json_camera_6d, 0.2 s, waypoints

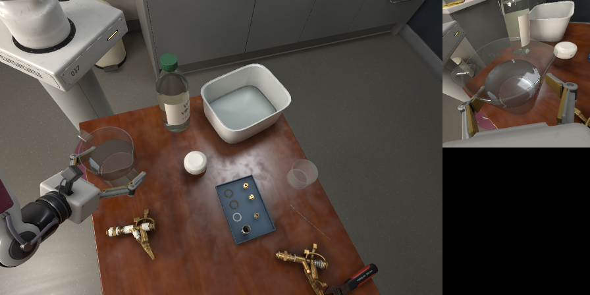R -263 41 663, 32 -41 85, 89 43 -14, 135. Camera 1440, 8 -46 -89
{"arm": {"position": [-0.263, 0.041, 0.663], "rotation": [0.308, -0.808, -0.502, 0.894, 0.426, -0.137], "gripper": 0.135}}

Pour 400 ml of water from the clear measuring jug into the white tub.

{"arm": {"position": [-0.262, 0.040, 0.665], "rotation": [0.300, -0.813, -0.498, 0.901, 0.413, -0.133], "gripper": 0.095}}
